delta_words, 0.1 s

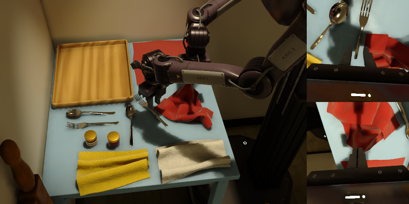R 144 936 926, -2 100 0, -99 -2 -12, 2. L 3 968 839, 0 100 -1, 71 0 70, 26. Base. Camera 1039, 0 75 66, 100 0 0

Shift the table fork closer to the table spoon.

R left 4 up 31 near 1 tipleft 2 open 1 L right 0 B500500500
